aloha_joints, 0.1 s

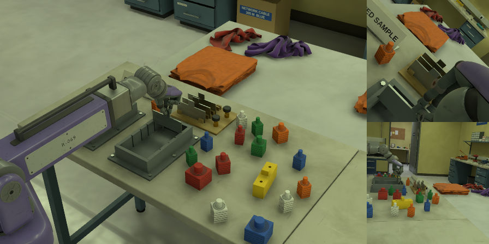R joints -18 93 55 12 -54 -17, 655 243 123, 5 4 -100, 85 53 6, 0, tips 16 42 121, 23 58 122, 6 55 122, -8 28 64, -17 31 56. Torso joints 652. Base. Camera 2 -1077 1115, 39 72 -58, 87 -50 -3
[-0.311, 1.617, 0.055, 0.203, -0.938, -0.304, 0.00, 0.016, 0.042, 0.121, 0.023, 0.058, 0.122, 0.006, 0.055, 0.122, -0.008, 0.028, 0.064, -0.017, 0.031, 0.056, 0.652, 0.000, 0.000, 0.000]

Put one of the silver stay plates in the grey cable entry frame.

[-0.312, 1.600, 0.054, 0.204, -0.921, -0.307, 0.00, 0.015, 0.050, 0.118, 0.023, 0.055, 0.121, 0.005, 0.049, 0.120, -0.008, 0.029, 0.064, -0.016, 0.031, 0.057, 0.652, 0.000, 0.000, 0.000]
